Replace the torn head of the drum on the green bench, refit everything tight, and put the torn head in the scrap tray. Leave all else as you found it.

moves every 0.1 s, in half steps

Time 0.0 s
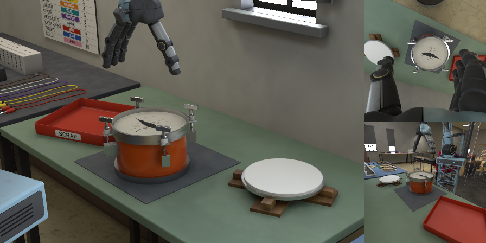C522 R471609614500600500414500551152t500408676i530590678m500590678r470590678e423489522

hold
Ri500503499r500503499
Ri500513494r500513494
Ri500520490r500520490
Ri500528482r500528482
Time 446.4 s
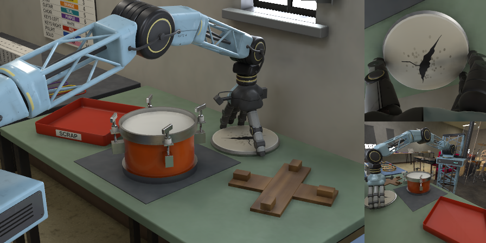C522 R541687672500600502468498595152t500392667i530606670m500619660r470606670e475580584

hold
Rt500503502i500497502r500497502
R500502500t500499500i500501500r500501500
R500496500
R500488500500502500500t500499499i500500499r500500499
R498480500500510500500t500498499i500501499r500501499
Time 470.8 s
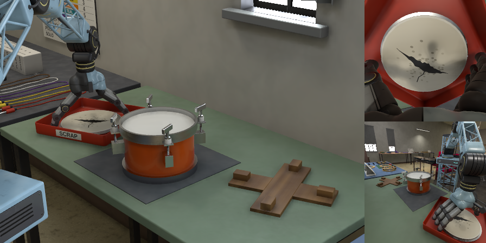C522 R419686713502600501595498532152t500381656i530617661m500619660r470619660e402562611

R500452500
R500440500
R500424500
R500408498
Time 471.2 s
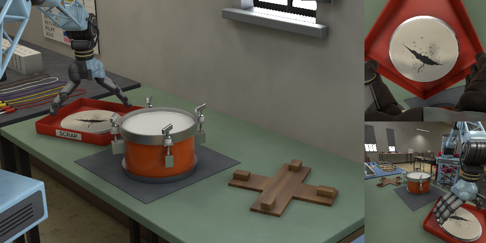C522 R419675712502600501595498532152t500381656i530617661m500619660r470619660e402555608

R500404500
R500412500
R500428500498500498500
R500442500
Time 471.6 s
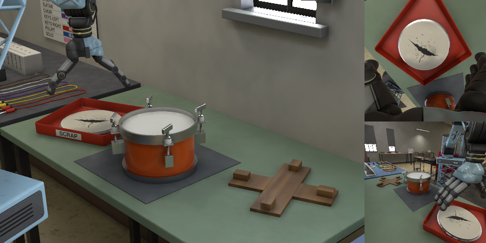C522 R419657712502600501595498532152t500381656i530617661m500619660r470619660e401547604

R500456500
R502470500
R502484500
hold
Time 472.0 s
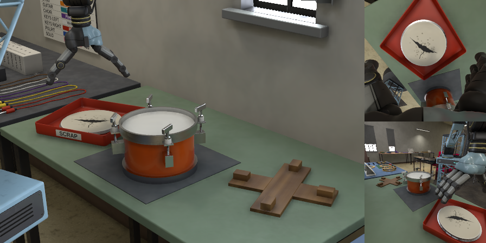C522 R419651712503600501595497532152t500381656i530617661m500619660r470619660e401545603

hold
hold
hold
hold
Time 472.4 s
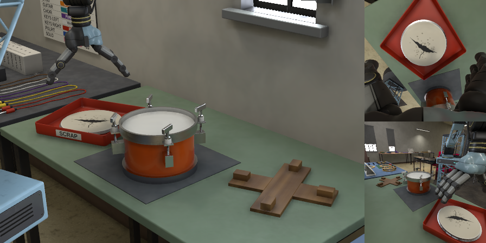C522 R419651712503600501595497532152t500381656i530617661m500619660r470619660e401545603

hold
hold
hold
hold
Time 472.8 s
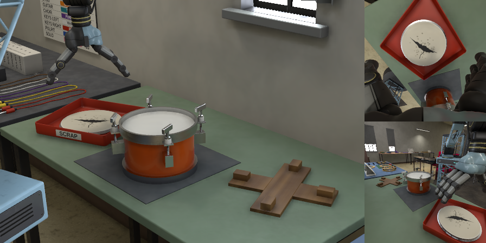C522 R419651712503600501595497532152t500381656i530617661m500619660r470619660e401545603

done
